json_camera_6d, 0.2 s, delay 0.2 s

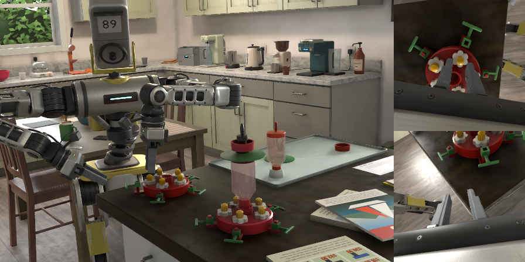R -282 143 1459, 84 49 25, 16 21 -96, 31. L -133 104 1401, -6 98 18, -28 -19 94, 25. Base. Camera 486, -5 -97 -22
{"right": {"position": [-0.282, 0.143, 1.459], "rotation": [0.521, -0.848, -0.096, 0.164, 0.209, -0.964], "gripper": 0.031}, "left": {"position": [-0.133, 0.104, 1.401], "rotation": [-0.959, -0.006, -0.284, -0.278, -0.192, 0.941], "gripper": 0.025}, "base": [0.000, 0.000, 0.000]}

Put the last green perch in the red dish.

{"right": {"position": [-0.237, 0.127, 1.416], "rotation": [0.522, -0.847, -0.102, 0.149, 0.208, -0.967], "gripper": 0.031}, "left": {"position": [-0.098, 0.108, 1.406], "rotation": [-0.911, -0.077, -0.405, -0.386, -0.186, 0.903], "gripper": 0.025}, "base": [0.000, 0.000, 0.000]}
